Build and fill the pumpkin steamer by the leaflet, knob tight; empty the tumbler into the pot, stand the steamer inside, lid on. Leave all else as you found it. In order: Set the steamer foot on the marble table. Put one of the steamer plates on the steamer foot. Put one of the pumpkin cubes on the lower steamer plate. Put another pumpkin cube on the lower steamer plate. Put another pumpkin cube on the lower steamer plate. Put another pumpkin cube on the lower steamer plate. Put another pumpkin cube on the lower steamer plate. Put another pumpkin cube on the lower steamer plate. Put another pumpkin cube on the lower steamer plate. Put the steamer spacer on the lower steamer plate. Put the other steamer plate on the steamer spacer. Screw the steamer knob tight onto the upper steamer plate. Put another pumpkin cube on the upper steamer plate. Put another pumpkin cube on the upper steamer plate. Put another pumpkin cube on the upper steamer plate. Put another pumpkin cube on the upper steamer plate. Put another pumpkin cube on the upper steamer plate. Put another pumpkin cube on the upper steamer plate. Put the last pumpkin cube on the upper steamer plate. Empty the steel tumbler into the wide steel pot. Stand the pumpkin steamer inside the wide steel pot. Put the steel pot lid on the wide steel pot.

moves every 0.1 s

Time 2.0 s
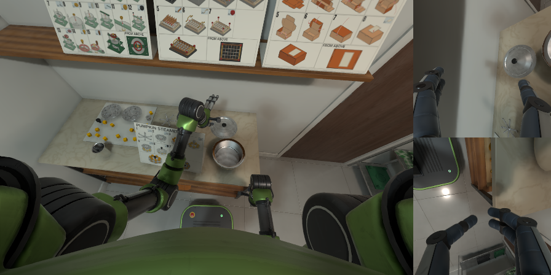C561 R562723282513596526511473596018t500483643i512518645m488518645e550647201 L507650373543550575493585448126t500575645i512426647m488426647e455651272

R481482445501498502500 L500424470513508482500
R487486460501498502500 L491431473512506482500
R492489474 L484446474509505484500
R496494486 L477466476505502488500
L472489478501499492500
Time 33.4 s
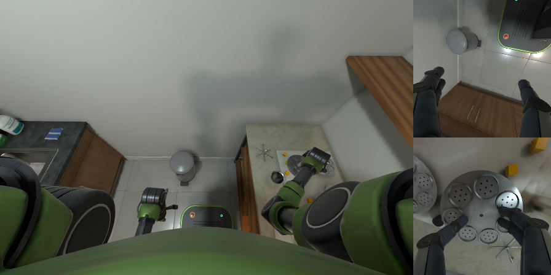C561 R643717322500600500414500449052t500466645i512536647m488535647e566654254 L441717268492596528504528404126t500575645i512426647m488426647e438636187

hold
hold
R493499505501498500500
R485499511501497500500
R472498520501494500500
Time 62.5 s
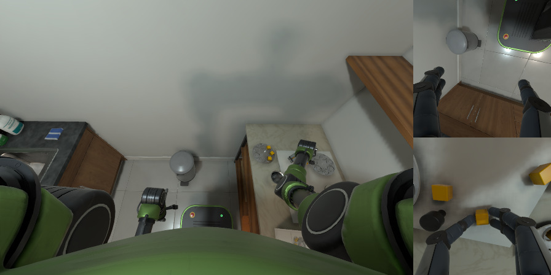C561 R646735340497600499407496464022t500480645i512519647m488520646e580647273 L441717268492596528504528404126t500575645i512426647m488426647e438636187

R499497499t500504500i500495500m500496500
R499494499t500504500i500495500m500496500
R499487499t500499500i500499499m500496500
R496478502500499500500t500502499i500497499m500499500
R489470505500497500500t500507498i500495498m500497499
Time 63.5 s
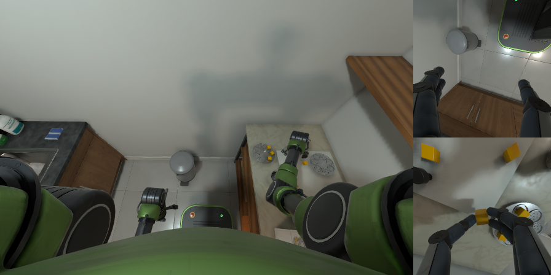C561 R631722348497600499413497450017t500483645i512516647m488517646e571650269 L441717268492596528504528404126t500575645i512426647m488426647e438636187

R434490533500481500500
R435491532500481501500
R437492531501482501500
R444498527501484501500
R455507522500487501500
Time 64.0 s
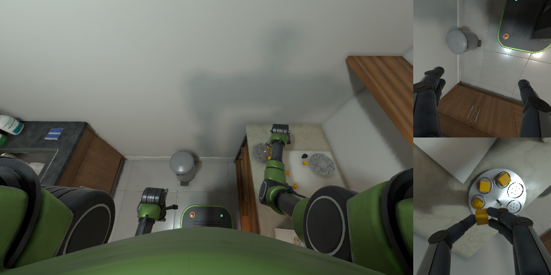C561 R603719363498600498430497428017t500482645i512516647m488517646e564651270 L441717268492596528504528404126t500575645i512426647m488426647e438636187

R470515515500491501500
R483519508
R493517503
hold
hold
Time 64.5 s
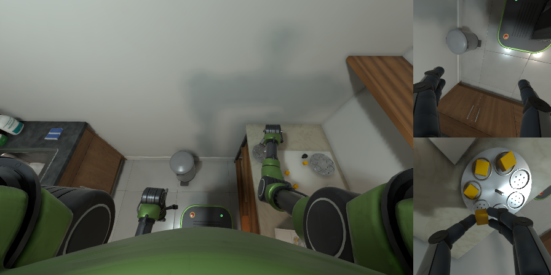C561 R597726366497600497435496424017t500482645i512516647m488517646e563650273 L441717268492596528504528404126t500575645i512426647m488426647e438636187

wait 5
R500500498
hold
hold
R500499499
hold
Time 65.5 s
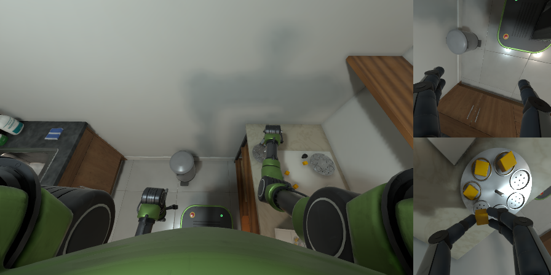C561 R597726366497600498435496424017t500482645i512516647m488517646e563650273 L441717268492596528504528404126t500575645i512426647m488426647e438636187

hold
R500507500498500499500
R499514501496500499500
R499519501496500499500
R499517501
R499512499
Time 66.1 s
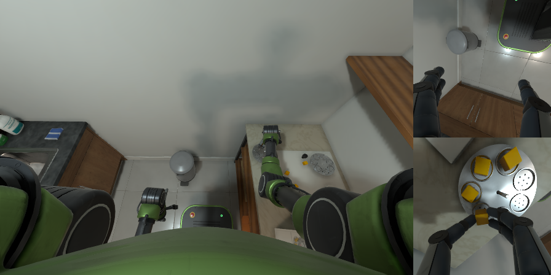C561 R597731366498600494434494425017t500482645i512516647m488517646e564649277 L441717268492596528504528404126t500575645i512426647m488426647e438636187

hold
hold
hold
R500500499t500507498i500493498m500494498
R500501499t500502499i500498499m500498499
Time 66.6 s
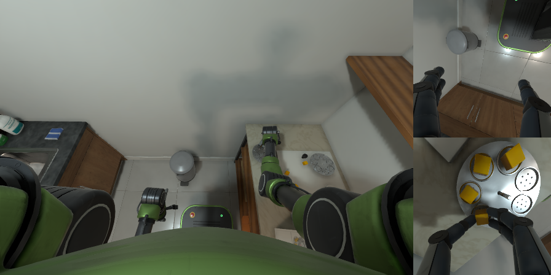C561 R597733366498600494435494425017t500482645i512516647m488517646e564648278 L441717268492596528504528404126t500575645i512426647m488426647e438636187

Rt500499500i500501500m500501500
Rt500498500i500502500m500502500
R500491499t500497500i500503500m500503500
R500480498t500496500i500504500m500504500
R503469494500504500500t500497500i500505500
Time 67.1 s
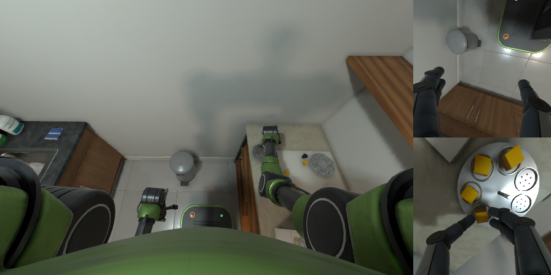C561 R597731366498600494434494425024t500479645i512519647m488521646e564649277 L441717268492596528504528404126t500575645i512426647m488426647e438636187

R507465488500509501500
R515470476499520502500t500499500
R523479464499530502500t500499500
R530487454499538502500
R533492448499542502500
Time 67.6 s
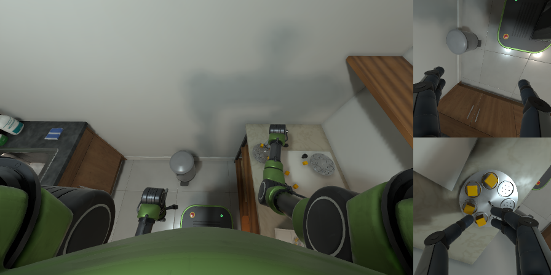C561 R603721358495600494419492442029t500476645i512523647m488523647e563651269 L441717268492596528504528404126t500575645i512426647m488426647e438636187

R535495446499545503500
R535495446499545503500
R535496445500546503500
R535496445500545502500
R534497445500545502500
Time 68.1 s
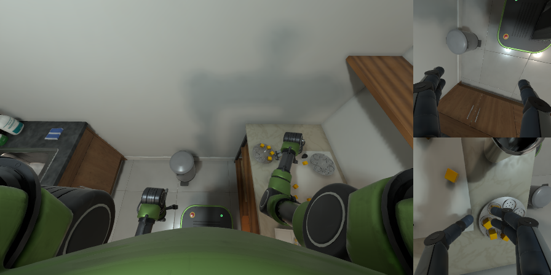C561 R618719334487599501401487507029t500476645i512523647m488523647e564654260 L441717268492596528504528404126t500575645i512426647m488426647e438636187

R533498448500543502500
R528506455500537502500
R522515465500529501500
R513521478500518501500
R506520488500510500500
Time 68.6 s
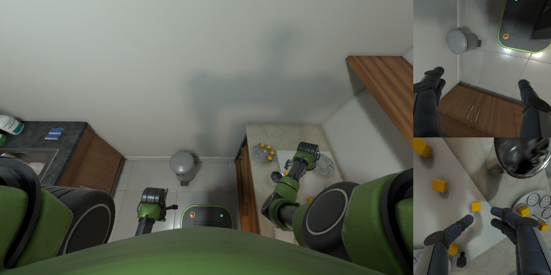C561 R628721318487599508415485551029t500476645i512523647m488523647e566654257 L441717268492596528504528404126t500575645i512426647m488426647e438636187

R502514496
hold
hold
hold
hold
R499505499
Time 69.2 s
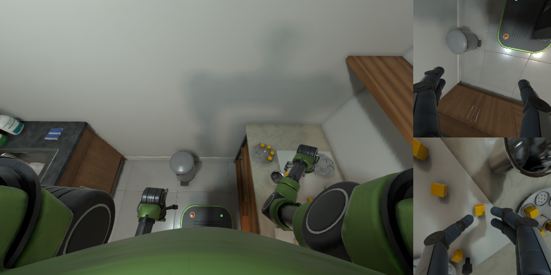C561 R629726317487599509418485556029t500476645i512523647m488523647e566654257 L441717268492596528504528404126t500575645i512426647m488426647e438636187

R499510499
R499517499500499500500
R500521500
R500521499
R500516499
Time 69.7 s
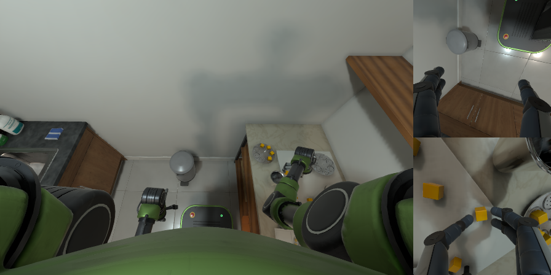C561 R629732317487599508418485555029t500476645i512523647m488523647e567654258 L441717268492596528504528404126t500575645i512426647m488426647e438636187

R499509499
hold
R499501500
hold
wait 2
R500499499t500505500i500494499m500495500
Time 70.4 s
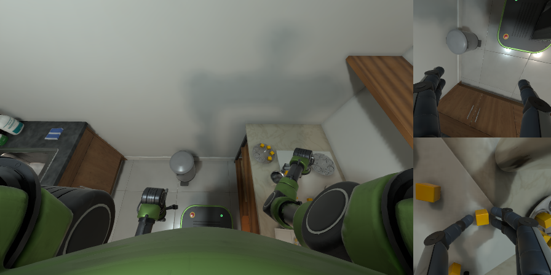C561 R629735317487599509418485555029t500476645i512523647m488523647e568653258 L441717268492596528504528404126t500575645i512426647m488426647e438636187

R500498499
Ri500494500m500495500
R499497499t500505500i500495500m500495500
R499491499t500500501i500495500m500495500
R498483500t500502499i500498499m500499499
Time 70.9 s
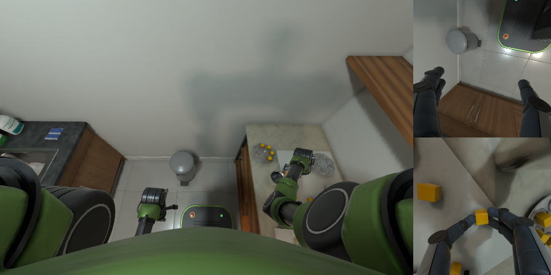C561 R629734316487599509418485555019t500480646i512517647m488517647e567654258 L441717268492596528504528404126t500575645i512426647m488426647e438636187

R494474504t500506497i500496498m500496498
R486469508500501501500t500511495i500494497m500494497
R473471517500503501500t500511496i500493498m500493498
R459478526500504500500i500492498
R445483536500505500500m500492498
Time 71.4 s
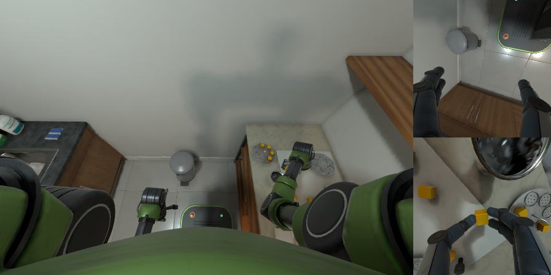C561 R624724320487599509419484557017t500482645i512517646m488517646e564654257 L441717268492596528504528404126t500575645i512426647m488426647e438636187

R436486541500506500500i500492497m500492497
R436488541500506501500
R442491537500506501500
R455501529
R468511521500503501500
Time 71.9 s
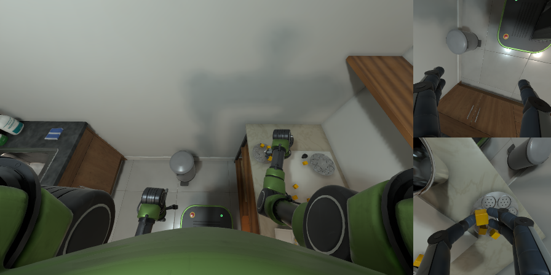C561 R600719336489599510424485563017t500482645i512516646m488517646e561653262 L441717268492596528504528404126t500575645i512426647m488426647e438636187

R481518511
R491519506
R496514501
hold
hold
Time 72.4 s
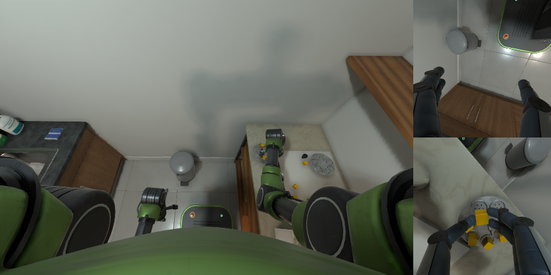C561 R594726340488599510425485564017t500482645i512516646m488516646e561653265 L441717268492596528504528404126t500575645i512426647m488426647e438636187

hold
hold
R500508500499501500500
R500516500498501500500
R500520500
R500518500
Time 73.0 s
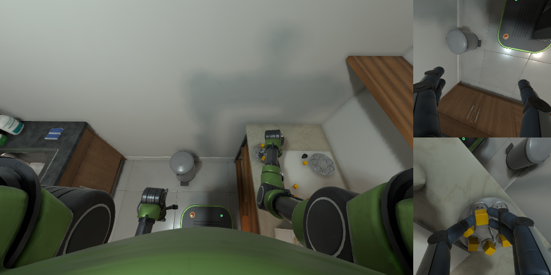C561 R594729340488599508426485565017t500482645i512516646m488516646e562652267 L441717268492596528504528404126t500575645i512426647m488426647e438636187

R499512499
R499506499
hold
hold
hold
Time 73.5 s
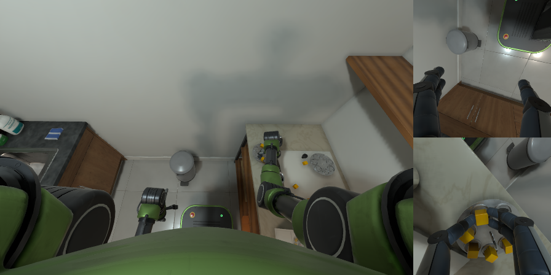C561 R594733340488599508426486565017t500482645i512516646m488516646e562652268 L441717268492596528504528404126t500575645i512426647m488426647e438636187

R500500499t500505499i500496499m500496499
R500501499t500500501i500499500m500499500
Rt500499500i500502500m500502500
Rt500498499i500503500m500503500
R500492499t500497499i500504500m500504500
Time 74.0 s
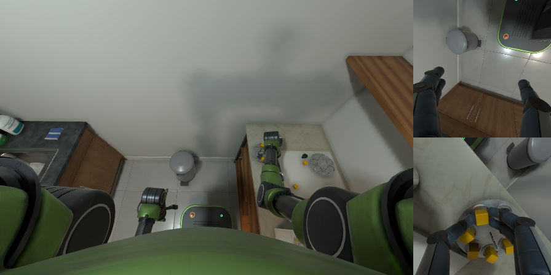C561 R594733340488599508426486565022t500480645i512519647m488519646e562652268 L441717268492596528504528404126t500575645i512426647m488426647e438636187

R501481499t500497500
R503470496i500503500m500503500
R508465491499501500500
R518470480499503499500t500499501i500502500
R529478469499505498500t500499500m500501500
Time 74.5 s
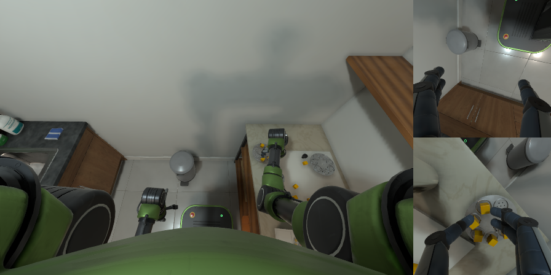C561 R596723338488599508426486566028t500477645i512522647m488522646e561653264 L441717268492596528504528404126t500575645i512426647m488426647e438636187

R540487458499506497500t500499500
R547492453499507497500
R551495450498507497500
R552496450498507497500
R551496449497508496500
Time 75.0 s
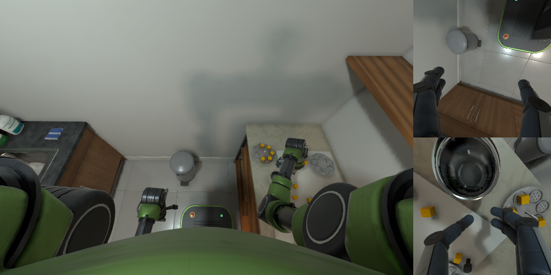C561 R615719320492599507432490573029t500476645i512523647m488523647e562655255 L441717268492596528504528404126t500575645i512426647m488426647e438636187

R549495448497508496500
R545495449497508496500
R541497452497507497500
R532506461498505498500
R523515471498504498500
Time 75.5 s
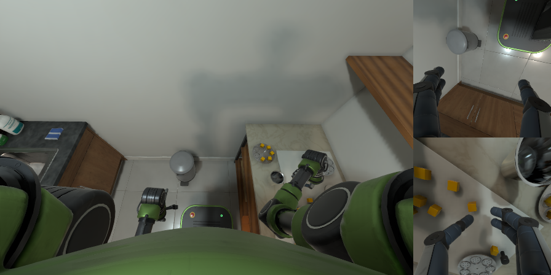C561 R634719299497600504440495580029t500476645i512523647m488523647e563655251 L441717268492596528504528404126t500575645i512426647m488426647e438636187

R513521483
R506521491
R502514497
R500507499
hold
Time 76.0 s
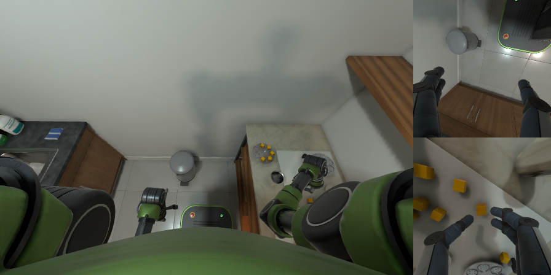C561 R636726295498600503441496581029t500476645i512523647m488523647e564655251 L441717268492596528504528404126t500575645i512426647m488426647e438636187

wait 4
R499500500
hold
hold
R499505500
R500510500500501500500
R500517500
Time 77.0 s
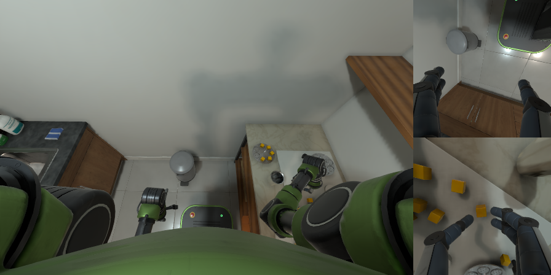C561 R636728296498600503442496581029t500476645i512523647m488523647e564655252 L441717268492596528504528404126t500575645i512426647m488426647e438636187

R500521500500502500500
R500520499
R500516499
R500509500
R499504500
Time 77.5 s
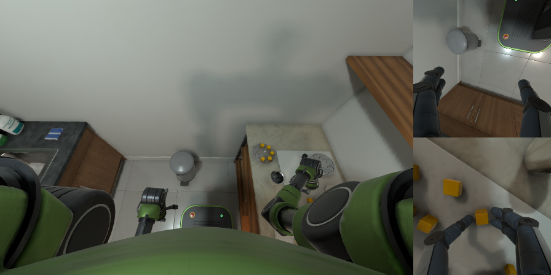C561 R636735295498600503443496582029t500476645i512523647m488523647e566655253 L441717268492596528504528404126t500575645i512426647m488426647e438636187

hold
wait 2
Rt500504500i500495500m500495500
R500498499
Rt500504500i500495500m500495500
R500496499t500504500i500495500m500495500
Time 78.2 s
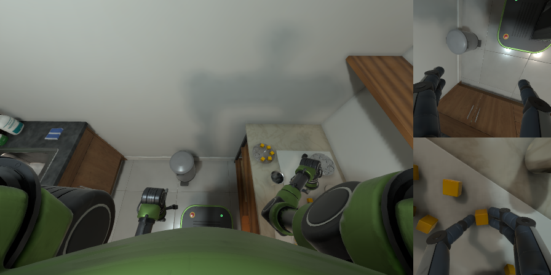C561 R636735296498600503443496582021t500480645i512519647m488518647e566655253 L441717268492596528504528404126t500575645i512426647m488426647e438636187

R499491500t500504500i500495500m500495500
R498484501t500499500i500498500m500499500
R493476507t500504499i500497499m500497499
R487471516t500508497i500494498m500494498
R477474529t500512496i500492497m500492497
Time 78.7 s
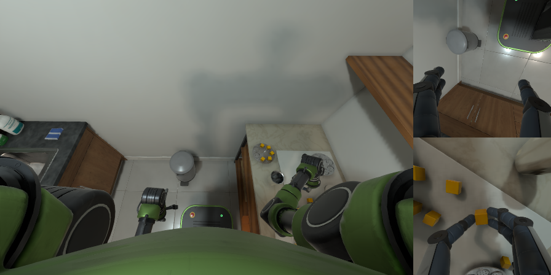C561 R636729297498600503443496582019t500480646i512517647m488517647e564655252 L441717268492596528504528404126t500575645i512426647m488426647e438636187

R467480542
R460487551t500511496i500491497m500491497
R457491555
R456493557
R455493557
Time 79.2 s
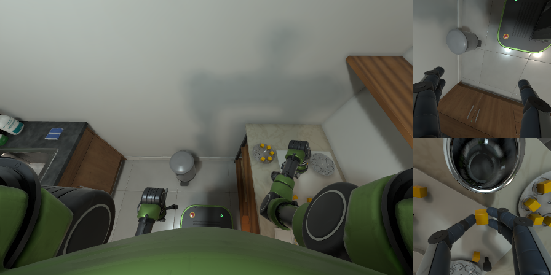C561 R620722317499600503443497582017t500482645i512516647m488516647e564654259 L441717268492596528504528404126t500575645i512426647m488426647e438636187

R455493557
R455493557
R455493557501501501500
R455494557
R456495556
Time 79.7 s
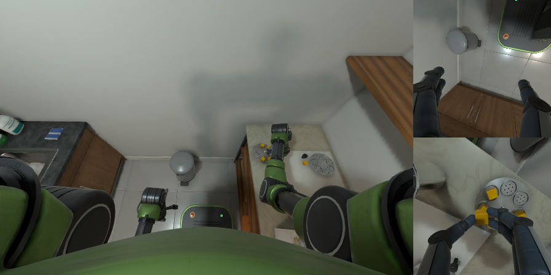C561 R602720341499600503444497583017t500482645i512516647m488516647e564650273 L441717268492596528504528404126t500575645i512426647m488426647e438636187

R457497554
R463504546
R471512535500500500500
R482518521
R491518511
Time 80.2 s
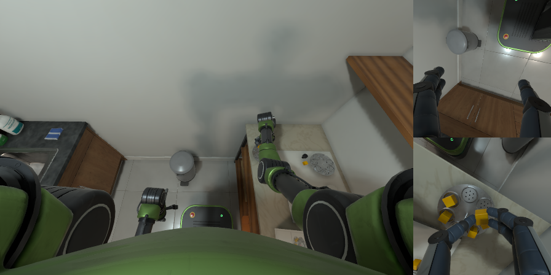C561 R588723359499600503444497583017t500482645i512516647m488516647e563642290 L441717268492596528504528404126t500575645i512426647m488426647e438636186

R497513503
hold
hold
hold
hold
R500507499501500502500
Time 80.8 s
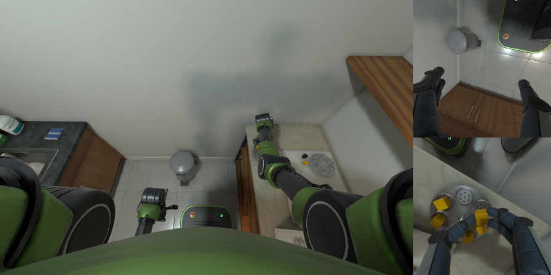C561 R587726360498600503444497583017t500482645i512516647m488516647e563640293 L441717268492596528504528404126t500575645i512426647m488426647e438636187

R500515499502500503500
R500520499
R500518499
R500512498
hold
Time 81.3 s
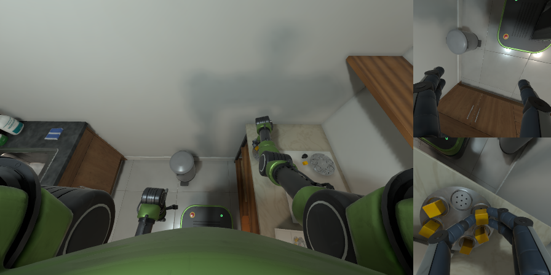C561 R587733360496600505444494583017t500482645i512516647m488516647e564638295 L441717268492596528504528404126t500575645i512426647m488426647e438636187

R500501499501500500500
hold
hold
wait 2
R500500499t500507498i500493498m500493498
Rt500503499i500498499m500498499
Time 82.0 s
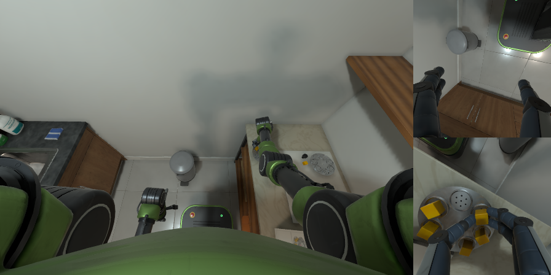C561 R587733360496600505444493583017t500482645i512516647m488516647e564638295 L441717268492596528504528404126t500575645i512426647m488426647e438636187

R499501499t500499500i500501500m500501500
R499499499t500498500i500502500m500502500
R499492499t500497500i500503500m500503500
R500482498t500496500i500504500m500504500
R504471496500501500500t500496500i500505500m500505500
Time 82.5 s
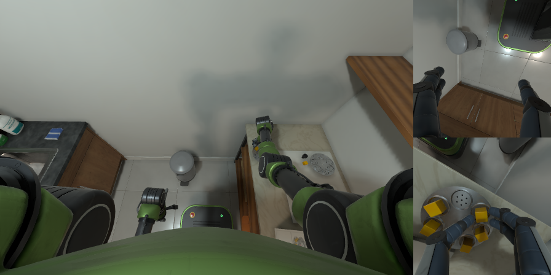C561 R587730360496600505444493583025t500478645i512520647m488521647e564639294 L441717268492596528504528404126t500575645i512426647m488426647e438636186

R510465491t500498500m500503500
R522467481500502500500t500499500
R535474470500503500500
R547484458500504500500
R553492449500505500500
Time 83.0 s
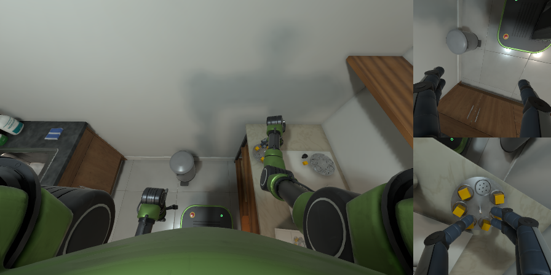C561 R599719350496600506447493585029t500476645i512523647m488523647e566646282 L441717268492596528504528404126t500575645i512426647m488426647e438636187

R553497440500506500500
R549498434499507499500
R543497429499507498500
R538496426500507497500
R533496423500508497500
